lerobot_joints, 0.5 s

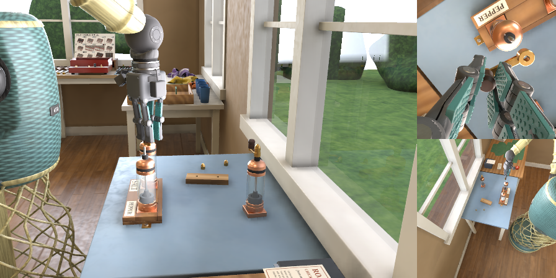R joints 157 41 25 131 -58 -57 90, 537 -239 1050, 2 0 -100, 61 79 1, 14. Torso joints 614. Base. Camera 711 -1111 1310, -3 95 -30, 100 4 1
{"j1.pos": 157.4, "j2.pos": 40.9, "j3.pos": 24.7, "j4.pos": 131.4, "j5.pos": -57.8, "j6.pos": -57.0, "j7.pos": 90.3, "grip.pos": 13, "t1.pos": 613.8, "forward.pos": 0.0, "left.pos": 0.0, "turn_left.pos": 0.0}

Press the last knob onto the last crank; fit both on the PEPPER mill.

{"j1.pos": 158.5, "j2.pos": 41.8, "j3.pos": 23.8, "j4.pos": 133.3, "j5.pos": -58.4, "j6.pos": -57.2, "j7.pos": 90.3, "grip.pos": 0, "t1.pos": 613.1, "forward.pos": -0.1, "left.pos": 0.0, "turn_left.pos": 0.0}
